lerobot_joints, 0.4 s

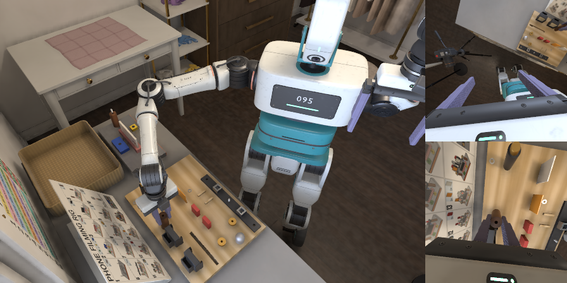R joints 84 58 -96 86 -92 78 -30, 497 -372 87, 0 0 -100, -85 53 0, 29. L joints 162 33 -117 90 147 -109 52, 325 183 536, 0 0 -100, 0 -100 0, 128. Torso joints 386. Base. Camera 915 -40 1052, -63 -22 -75, -32 95 -1
{"right_j1.pos": 83.7, "right_j2.pos": 58.1, "right_j3.pos": -96.3, "right_j4.pos": 85.9, "right_j5.pos": -92.4, "right_j6.pos": 78.1, "right_j7.pos": -30.1, "right_grip.pos": 23, "left_j1.pos": 161.6, "left_j2.pos": 33.2, "left_j3.pos": -117.1, "left_j4.pos": 89.9, "left_j5.pos": 147.0, "left_j6.pos": -108.5, "left_j7.pos": 51.9, "left_grip.pos": 100, "t1.pos": 385.8, "forward.pos": 0.0, "left.pos": 0.0, "turn_left.pos": 0.0}

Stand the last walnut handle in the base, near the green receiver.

{"right_j1.pos": 88.9, "right_j2.pos": 62.9, "right_j3.pos": -93.7, "right_j4.pos": 91.0, "right_j5.pos": -90.5, "right_j6.pos": 85.2, "right_j7.pos": -30.2, "right_grip.pos": 21, "left_j1.pos": 161.7, "left_j2.pos": 33.1, "left_j3.pos": -117.1, "left_j4.pos": 90.0, "left_j5.pos": 147.0, "left_j6.pos": -108.5, "left_j7.pos": 51.9, "left_grip.pos": 100, "t1.pos": 385.9, "forward.pos": 0.0, "left.pos": 0.0, "turn_left.pos": 0.0}
